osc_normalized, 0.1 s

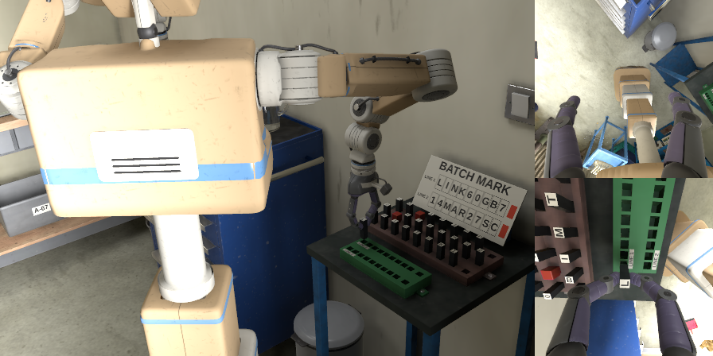R 244 -414 85, 0 0 -100, -65 76 0, 7, tips 0 -11 145, 0 12 145. L 398 98 388, 0 0 -100, 0 -100 0, 126, tips 0 75 146, 0 -74 147. Base. Camera -1059 -342 859, 89 11 -44, 9 -99 -8

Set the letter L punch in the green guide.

[0.005, 0.005, -0.049, 0.000, 0.000, 0.000, 1.00, 0.000, 0.000, 0.000, 0.000, 0.000, 0.000, 0.000, 0.000, 0.000, 0.000, 0.000, 0.000, -1.00, 0.000, 0.000, 0.000, 0.000, 0.000, 0.000, 0.000, 0.000, 0.000]
